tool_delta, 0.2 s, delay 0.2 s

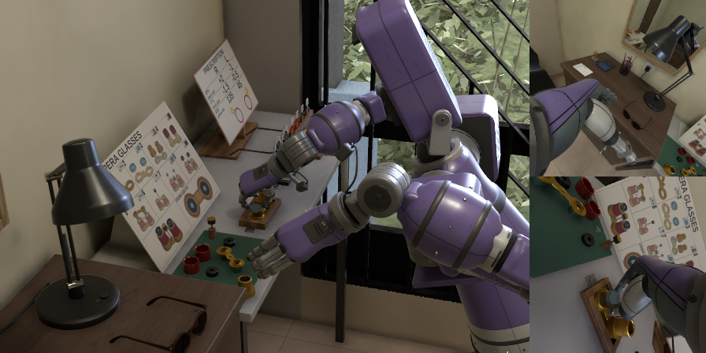R -51 1119 1921, -4 90 44, -99 0 -10, 16, tips 15 25 125, 15 68 126, 6 44 66, -10 42 59. L 11 786 1226, -30 67 68, 81 -20 56, 96, tips 15 12 123, 21 -106 124, 4 -106 125, -13 -107 122. Base. Camera 1169, -1 48 88, 100 2 0

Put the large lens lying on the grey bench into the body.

R505500507499500499485t500507499i501493499m500500501r500500501 L500500500 B500500500
